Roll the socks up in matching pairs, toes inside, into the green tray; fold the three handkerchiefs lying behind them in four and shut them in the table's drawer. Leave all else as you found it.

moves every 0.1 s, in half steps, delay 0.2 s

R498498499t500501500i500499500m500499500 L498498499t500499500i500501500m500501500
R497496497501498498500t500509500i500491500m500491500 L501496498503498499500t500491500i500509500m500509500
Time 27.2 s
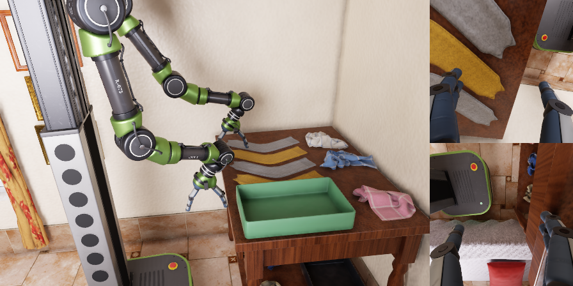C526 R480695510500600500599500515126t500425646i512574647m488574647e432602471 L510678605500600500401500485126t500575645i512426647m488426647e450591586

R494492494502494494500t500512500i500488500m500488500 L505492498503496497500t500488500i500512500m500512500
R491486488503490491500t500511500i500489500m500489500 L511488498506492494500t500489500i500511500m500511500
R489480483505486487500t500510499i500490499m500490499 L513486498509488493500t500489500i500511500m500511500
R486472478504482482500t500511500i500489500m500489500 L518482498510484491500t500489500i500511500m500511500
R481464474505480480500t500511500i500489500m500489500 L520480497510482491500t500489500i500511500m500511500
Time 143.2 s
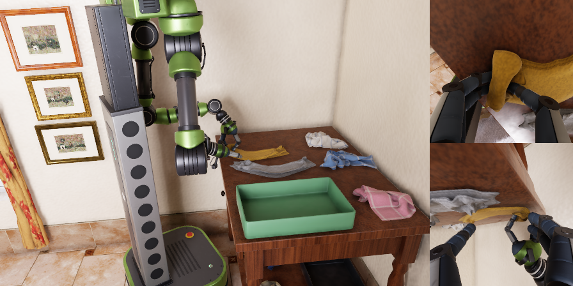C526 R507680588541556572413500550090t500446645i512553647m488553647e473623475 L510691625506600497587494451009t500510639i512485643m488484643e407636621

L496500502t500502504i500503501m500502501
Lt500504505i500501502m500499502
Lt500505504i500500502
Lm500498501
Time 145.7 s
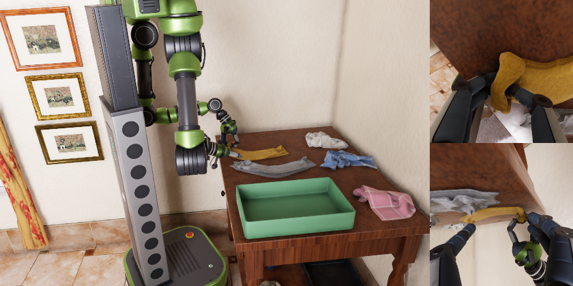C526 R507680588541556572413500550090t500446645i512553647m488553647e473623475 L509690625502600499587498450000t500508641i512491644m488491644e407636621

L509490495520498537500t500479488
L509490495522498537500
L509490495522498537500
L509490495522500537500
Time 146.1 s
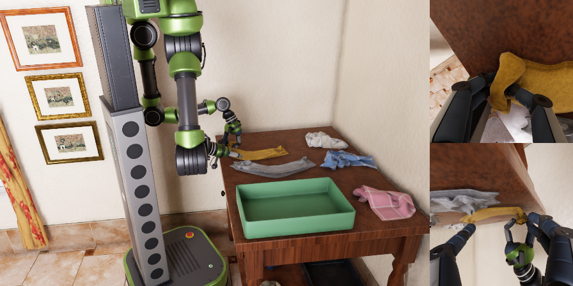C526 R507680588541556572413500550090t500446645i512553647m488553647e473623475 L510689624484598509585518451000t500507641i512490644m488490644e417637623

L509492495520500537500
L509492493520500537500m500519491
L509492495522500537500
L509492493522500537500i500520490
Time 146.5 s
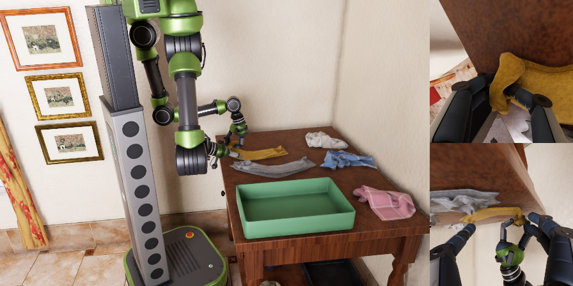C526 R507680588541556572413500550090t500446645i512553647m488553647e473623475 L511688624465592520580540455000t500507641i512490645m488490644e429637623

L511492493522500537500
L511494491522500537500
L511494491520500537500
L513494492520500537500
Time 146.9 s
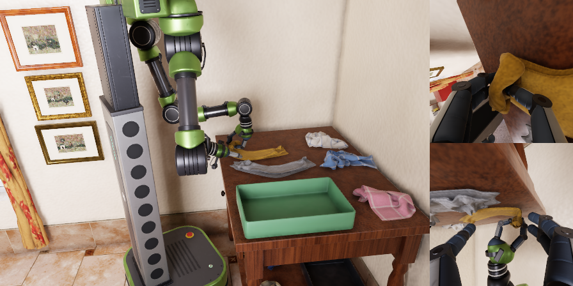C526 R507680588541556572413500550090t500446645i512553647m488553647e473623475 L513687623448580530569560461000t500506641i512490645m488490644e442635622

L513494494520500537500
L513494492522500537500
L513494492522500537500
L511494491520500533500
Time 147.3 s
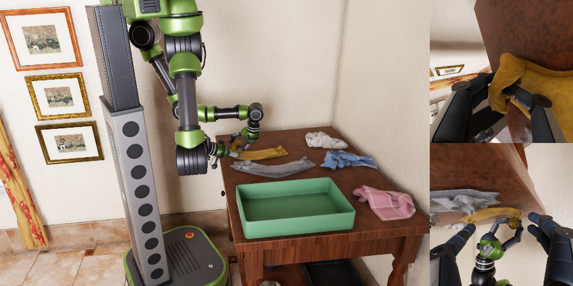C526 R507680588541556572413500550090t500446645i512553647m488553647e473623475 L515686622433564538556577468000t500506641i512490645m488490645e455630619

L511494493515500526500
L506494497510500517500
L502496498
hold
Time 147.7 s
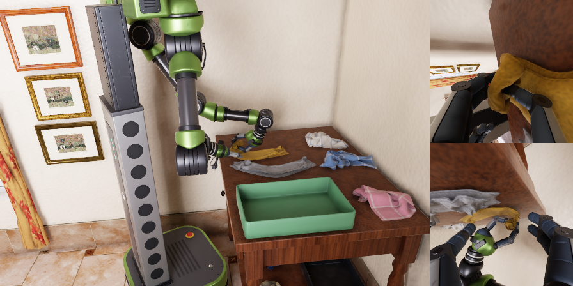C526 R507680588541556572413500550090t500446645i512553647m488553647e473623475 L516685621423547543541588477000t500506640i512490645m488489645e468624615

hold
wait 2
L496502502498500496500
L496506503495500491500
L494510503494500487500
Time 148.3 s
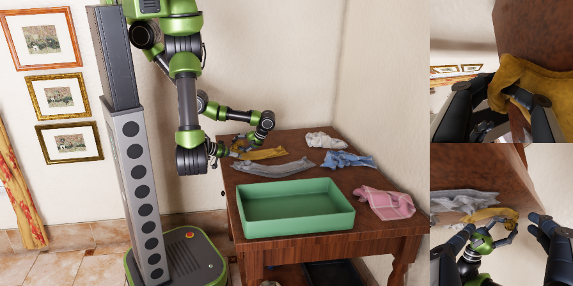C526 R507680588541556572413500550090t500446645i512553647m488553647e473623475 L517684621422544544539590478000t500506640i512490645m488489645e471622615

L491512505492500485500
L492510503492500485500
L492510503492500487500
hold
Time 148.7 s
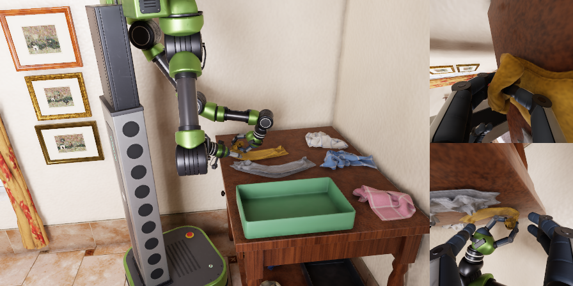C526 R507680588541556572413500550090t500446645i512553647m488553647e473623475 L516686621424550543543587476000t500506640i512490645m488489645e468624616

L496504503497500494500
L498500502
hold
hold
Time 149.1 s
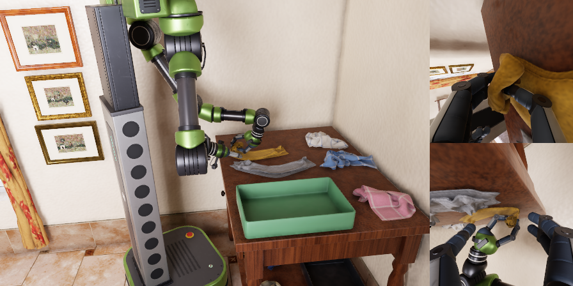C526 R507680588541556572413500550090t500446645i512553647m488553647e473623475 L516687621427555541548583473000t500506640i512490645m488489645e464626617

hold
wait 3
L498496500493500489500
L498492500488502480500t500483491i500518492m500518492
L500492500487502478500t500488495i500513495m500513495
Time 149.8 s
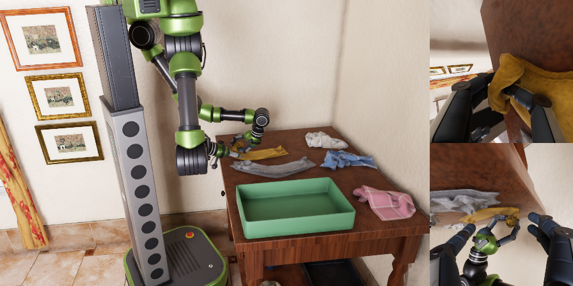C526 R507680588541556572413500550090t500446645i512553647m488553647e473623475 L516687621428556541549583473000t500506640i512490645m488489645e463627617

L502494498490500483500t500510505i500496502m500496502
L504498497490500483500t500512506i500495502
L507498495488500480500t500515506i500493502m500493502
L507498495487500476500t500510503i500495501m500495501
